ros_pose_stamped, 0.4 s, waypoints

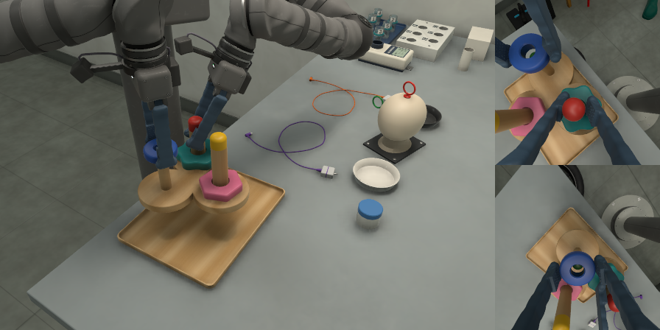R 504 -47 989, 0 0 -100, -100 -8 0, 56. L 439 28 947, 7 -49 -87, -98 14 -16, 28. Camera 1113 -101 1440, -73 25 -64, 33 94 0
right_pose: {position: {x: 0.5044, y: -0.0466, z: 0.9889}, orientation: {x: 0.736, y: -0.677, z: -0.002, w: 0.000}}
right_gripper: {position: 0.0562}
left_pose: {position: {x: 0.4385, y: 0.0278, z: 0.9475}, orientation: {x: 0.619, y: -0.743, z: 0.219, w: 0.133}}
left_gripper: {position: 0.0277}

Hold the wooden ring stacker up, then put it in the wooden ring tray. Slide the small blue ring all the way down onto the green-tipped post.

right_pose: {position: {x: 0.5037, y: -0.0464, z: 0.9372}, orientation: {x: 0.734, y: -0.680, z: 0.002, w: 0.001}}
right_gripper: {position: 0.0464}
left_pose: {position: {x: 0.4388, y: 0.0285, z: 0.9491}, orientation: {x: 0.618, y: -0.743, z: 0.219, w: 0.132}}
left_gripper: {position: 0.0000}
